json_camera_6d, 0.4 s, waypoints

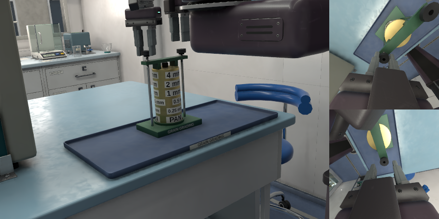R 50 -226 1051, 7 96 26, -53 -19 83, 48. L -54 -170 982, 7 96 27, 93 4 -38, 28. Base. Camera 351, -6 -96 -27
{"right": {"position": [0.050, -0.226, 1.051], "rotation": [-0.845, 0.193, -0.499, -0.531, -0.186, 0.827], "gripper": 0.048}, "left": {"position": [-0.054, -0.170, 0.982], "rotation": [0.372, -0.279, 0.885, 0.926, 0.043, -0.376], "gripper": 0.028}, "base": [0.000, 0.000, 0.000]}

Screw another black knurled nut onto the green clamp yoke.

{"right": {"position": [0.050, -0.226, 1.051], "rotation": [-0.845, 0.193, -0.499, -0.531, -0.186, 0.827], "gripper": 0.048}, "left": {"position": [-0.053, -0.164, 0.984], "rotation": [0.372, -0.279, 0.885, 0.926, 0.043, -0.376], "gripper": 0.018}, "base": [0.000, 0.000, 0.000]}
